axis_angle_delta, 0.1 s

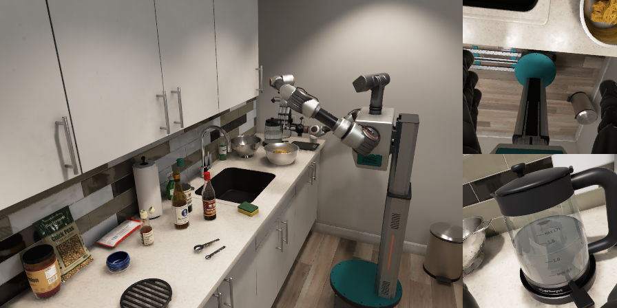R 711 -542 1075, 100 -7 0, -7 -98 -20, 126, tips 0 -95 132, 23 96 133, 0 96 133, -23 96 133. L 547 -5 1278, 0 0 -100, 0 -100 0, 126, tips 0 76 145, 23 -74 147, 0 -74 147, -23 -74 147. Base. Camera -48 1925 1785, 43 -84 -34, -90 -44 -4

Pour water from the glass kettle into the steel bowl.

right position: 3.2 -0.3 -0.4; rotation: 0.14 0.61 -0.78 0.2; thumb: 0.0 0.4 0.3; index: 0.0 -0.4 0.2; middle: 0.0 -0.4 0.2; ring: 0.0 -0.4 0.2
left position: 0.0 0.0 0.0; rotation: -0.86 0.49 -0.14 0.1
